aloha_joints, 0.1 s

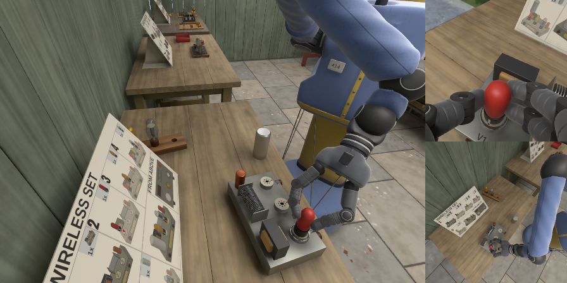R joints 123 -5 -118 103 -70 -22 -72, 828 189 122, 76 -3 -65, -2 -100 3, 21, tips 0 -22 176, 15 20 178, -15 22 178. Torso joints 503. Base. Camera 1180 239 568, -55 -55 -63, -71 71 0
[2.145, -0.085, -2.062, 1.803, -1.214, -0.378, -1.254, 0.14, 0.000, -0.022, 0.176, 0.015, 0.020, 0.178, -0.015, 0.022, 0.178, 0.503, 0.000, 0.000, 0.000]

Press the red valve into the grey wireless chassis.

[2.145, -0.085, -2.061, 1.804, -1.215, -0.377, -1.252, 0.12, 0.000, -0.024, 0.176, 0.015, 0.020, 0.178, -0.015, 0.022, 0.178, 0.503, 0.000, 0.000, 0.000]
